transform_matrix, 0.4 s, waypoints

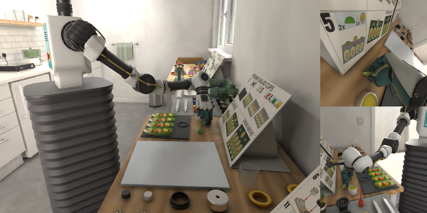R 532 -387 21, 2 3 -100, -51 -86 -4, 12, tips 16 32 125, 23 60 125, 6 59 126, -10 41 59, -21 41 53. Base. Camera -183 -1079 434, 51 80 -32, 84 -54 -2
matrix: 0.859 -0.511 0.022 0.532 -0.511 -0.859 0.033 -0.387 0.002 -0.040 -0.999 0.021; gripper: 0.012; thumb: 0.016 0.032 0.125; index: 0.023 0.060 0.125; middle: 0.006 0.059 0.126; ring: -0.010 0.041 0.059; little: -0.021 0.041 0.053
base: 0.000 0.000 0.000

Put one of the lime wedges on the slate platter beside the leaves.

matrix: 0.909 -0.416 0.018 0.519 -0.416 -0.909 0.037 -0.388 0.001 -0.041 -0.999 0.070; gripper: 0.000; thumb: 0.016 0.039 0.123; index: 0.023 0.057 0.124; middle: 0.006 0.056 0.124; ring: -0.010 0.040 0.060
